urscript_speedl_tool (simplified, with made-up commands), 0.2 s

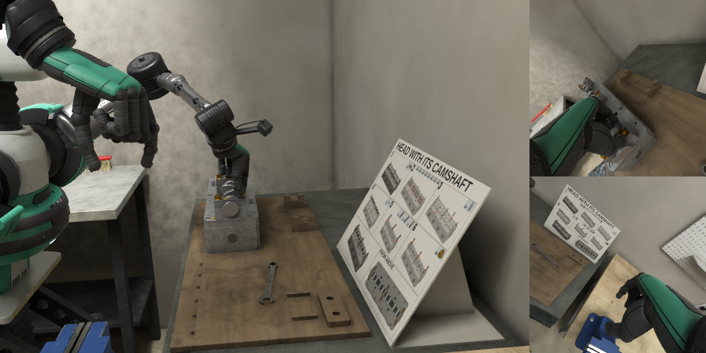R -181 126 588, 0 100 0, 100 0 7, 30, tips 15 16 125, 15 78 126, 6 44 74, -10 40 66, -22 39 59. L -71 329 1119, 1 100 5, -21 5 -98, 3, tips 15 -34 125, 16 -61 126, 7 -43 74, -10 -40 66, -22 -39 60. Base. Camera 1341, -1 26 97, 100 5 0

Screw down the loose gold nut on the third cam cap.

right: speedl(in_tool([0.000, 0.000, 0.000, 0.00, 0.00, 0.00]), a=5)
right: rq_move(174)
right: set_thumb([0.000, 0.000, 0.000])
right: set_index([0.000, 0.000, 0.000])
right: set_middle([0.000, 0.000, 0.000])
right: set_ring([0.000, 0.000, 0.000])
right: set_little([0.000, 0.000, 0.000])
left: speedl(in_tool([0.003, -0.005, 0.004, -0.01, 0.08, 1.67]), a=5)
left: rq_move(255)
left: set_thumb([0.007, -0.029, -0.012])
left: set_index([0.008, 0.043, -0.016])
left: set_middle([0.000, 0.000, -0.013])
left: set_ring([0.000, 0.000, -0.010])
left: set_little([0.003, -0.002, -0.008])
set_base([0.000, 0.000, 0.00])
